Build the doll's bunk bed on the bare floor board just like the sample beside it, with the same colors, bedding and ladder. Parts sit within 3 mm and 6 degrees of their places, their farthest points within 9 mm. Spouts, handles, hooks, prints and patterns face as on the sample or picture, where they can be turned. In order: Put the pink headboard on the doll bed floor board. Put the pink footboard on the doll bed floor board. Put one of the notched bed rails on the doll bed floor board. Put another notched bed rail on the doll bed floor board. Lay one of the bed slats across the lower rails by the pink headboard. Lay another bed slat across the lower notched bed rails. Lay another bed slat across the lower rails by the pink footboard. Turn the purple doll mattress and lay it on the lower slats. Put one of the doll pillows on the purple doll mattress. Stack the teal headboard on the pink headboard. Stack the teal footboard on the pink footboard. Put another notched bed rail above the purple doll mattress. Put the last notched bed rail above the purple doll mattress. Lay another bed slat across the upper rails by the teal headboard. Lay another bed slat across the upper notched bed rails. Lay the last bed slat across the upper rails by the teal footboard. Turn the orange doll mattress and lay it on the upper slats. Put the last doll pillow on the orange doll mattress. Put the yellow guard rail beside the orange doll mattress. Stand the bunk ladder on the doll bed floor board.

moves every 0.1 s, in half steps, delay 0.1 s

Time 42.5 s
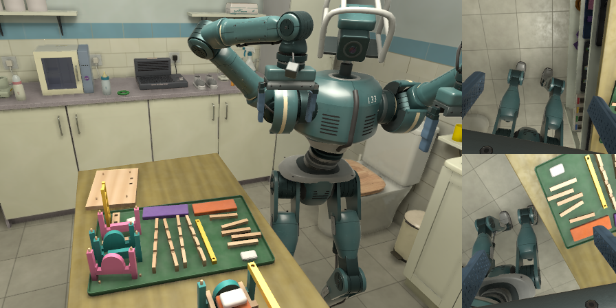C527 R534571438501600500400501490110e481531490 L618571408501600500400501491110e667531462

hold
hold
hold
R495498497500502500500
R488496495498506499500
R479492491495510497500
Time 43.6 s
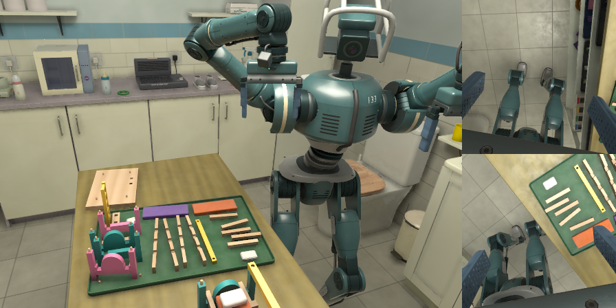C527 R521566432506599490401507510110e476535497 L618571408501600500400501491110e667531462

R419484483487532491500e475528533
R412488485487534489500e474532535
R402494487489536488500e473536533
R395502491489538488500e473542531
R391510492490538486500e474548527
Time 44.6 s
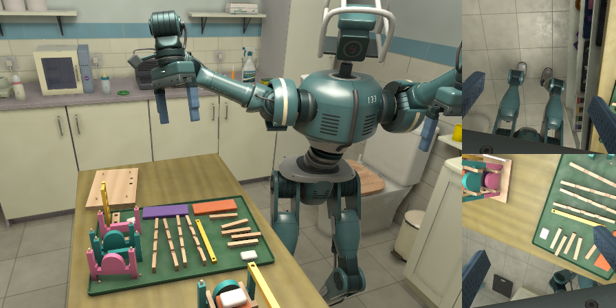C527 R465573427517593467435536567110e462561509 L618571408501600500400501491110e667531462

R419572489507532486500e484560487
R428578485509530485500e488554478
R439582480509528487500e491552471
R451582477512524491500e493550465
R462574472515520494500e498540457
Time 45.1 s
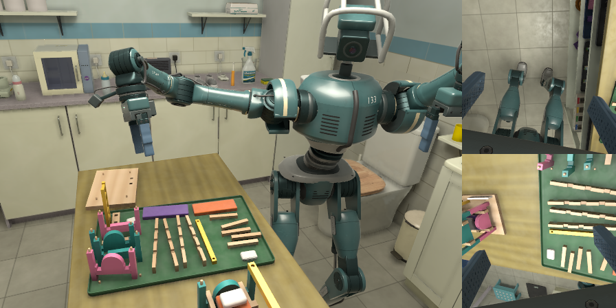C527 R447594423521593469461537584110e459576503 L618571408501600500400501491110e667531462

R472568470516518498500e501532454
R480562468515516501500e505526453
R484550467516514504500e507520453
R484540467515512509500e508508451 Le502496500
R486528468513512511500e511498454 Le500502500
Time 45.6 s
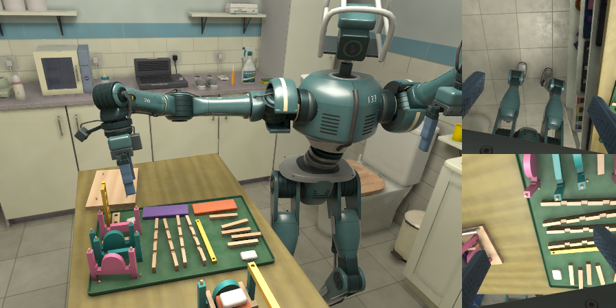C527 R440611413515597481474522594110e461582489 L618571408501600500400501491110e668530462

R484516469514512513500e515494451
R485504471514512515500e515486453 Le500500500
R484496475512512516500e515484461
R483486480508510517500e515480468
R482482484508510517500e516480471
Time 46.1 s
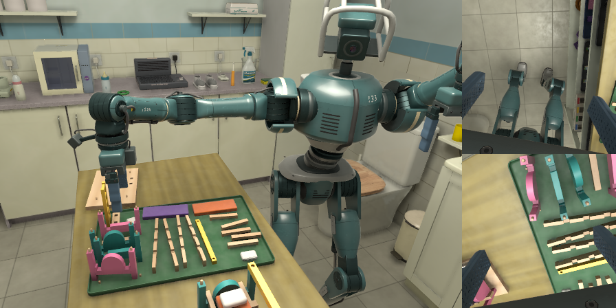C527 R436610406499600491483508598110e464579477 L618571408501600500400501491110e668530462

R481476488507510519500e513478476
R482474492506508517500e511478479
R482472494504508516500e510480481
R483474496503508514500e509480487
R485476498503508512500e508480490
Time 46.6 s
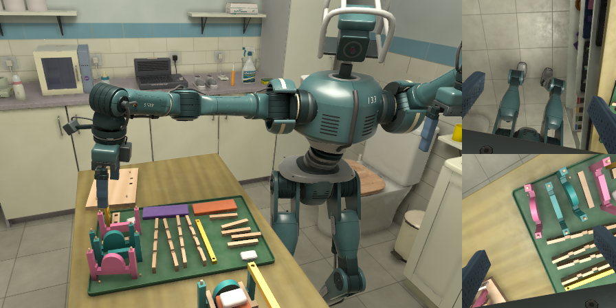C527 R431603404484599497490501600110e468573472 L618571408501600500400501491110e667531462

R489480499502506510500e506484492
R492484500502504508500
R494490501
hold
hold
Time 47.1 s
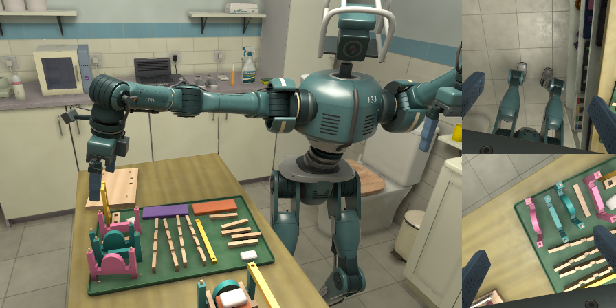C527 R429600404479598499493500600110e469570470 L618571408501600500400501491110e668531462

R500502500500500500482
R500510500
R500522500500500500460
R500542498500500500464
R500562498500500500460
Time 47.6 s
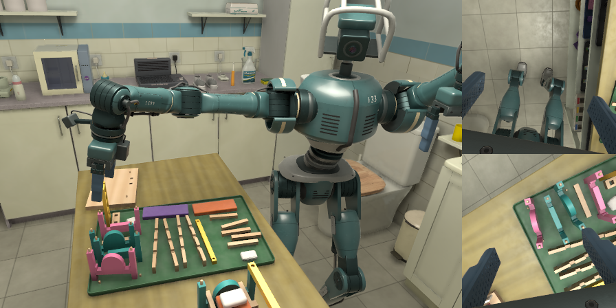C527 R429607404479598499493500600074e468572472 L618571408501600500400501491110e668531462

R498576500500502500466
R500582500498500500472
R500584500
R500582500500500500500
R500576500
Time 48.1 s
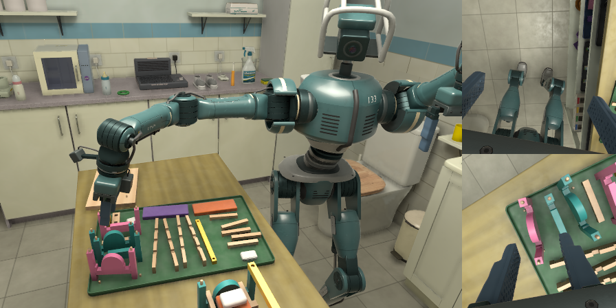C527 R429628404479598499494500600042e465580476 L618571408501600500400501491110e668531462

R500566500
R500548500
R500528500
R500512500
hold
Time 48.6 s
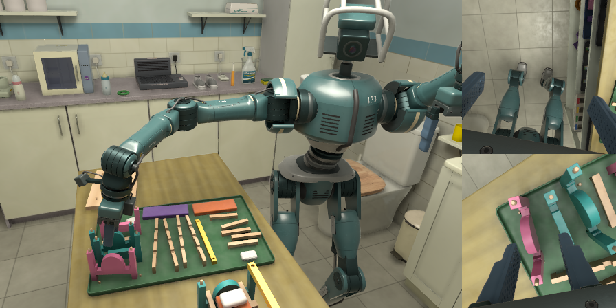C527 R429640404479598499494500600042e465582476 L618571408501600500400501491110e668531462

hold
R506496490500498500490
R512496483500498500481
R516510480500498500500
R512528483500496500500
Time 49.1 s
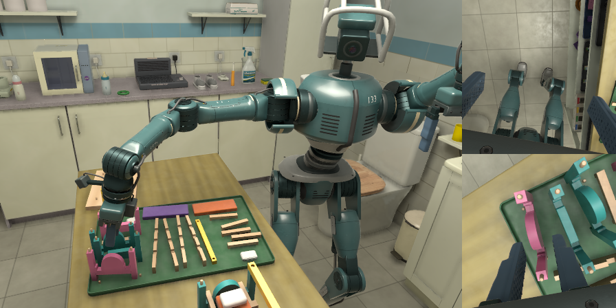C527 R432641401479598498492500600023e466582473 L618571408501600500400501491110e668531462

R506536490
R503538497
R502538500
R500540500
R498540500
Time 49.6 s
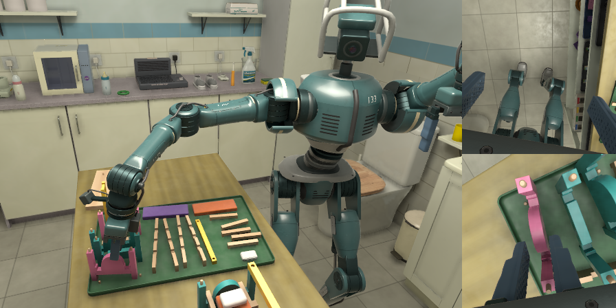C527 R432652400479598498491500600023e467585471 L618571408501600500400501491110e668531462

R500538500
R500532500
R500524500e502500493
R500512500
hold
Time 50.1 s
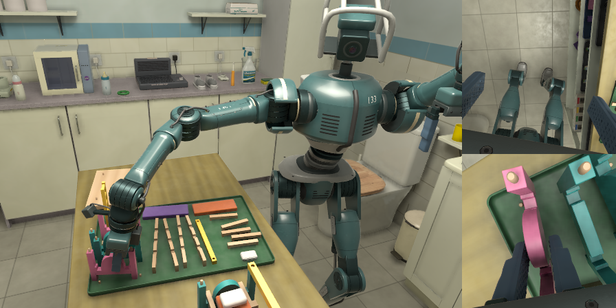C527 R432658400479598498491500600023e468587470 L618571408501600500400501491110e667531462

R500500500
hold
R500500500500500500477
R500500500
hold
hold
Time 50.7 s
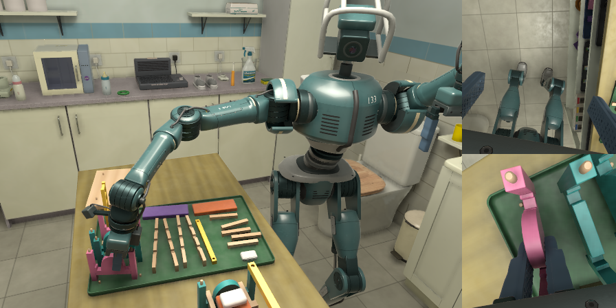C527 R432658400479598498491500600013e468587470 L618571408501600500400501491110e667531462

R500498500
R500490500
R500476500
R500456500
R500438500
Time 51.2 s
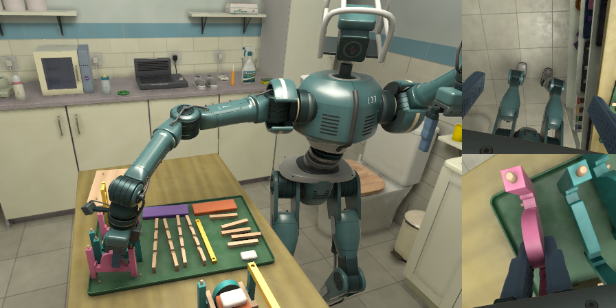C527 R432653400479598498491500600013e467585471 L618571408501600500400501491110e667531462

R500418502
R498404509
R490402527
R483410548500498500500
R476430570
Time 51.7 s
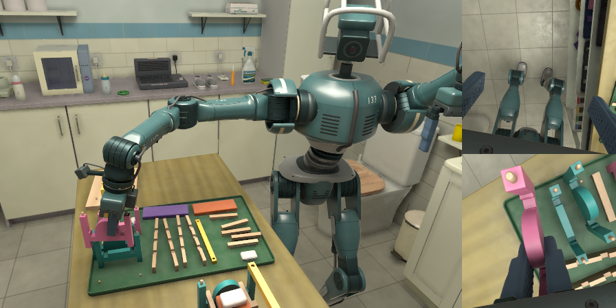C527 R430628406479598497490501600013e464580479 L618571408501600500400501491110e667531462

R472450585500496500500
R468468595
R465480599502496500500
R465488599502496500500
R465490601500496500500
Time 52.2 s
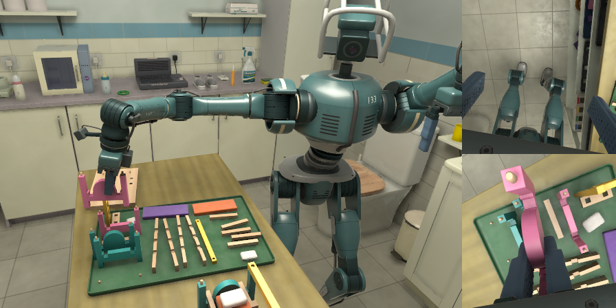C527 R421619432479598497487501599013e459584501 L618571408501600500400501491110e667531462

R465490601500496500500e501530572
R467490601502496500500
R467490599502496500500
R465492599500496500500e510508565
R465496599500496500500e513490571
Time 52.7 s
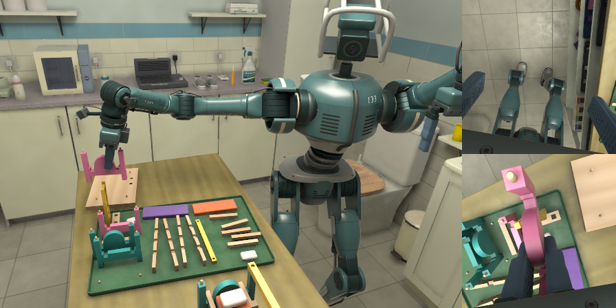C527 R410616463479598495482501598013e460590521 L618571408501600500400501491110e668531462

R468502596500496500500e515476570
R469518590e517488562
R472536579500498500500e519508551
R480560559e519516543
R487576538500498502500e516522533
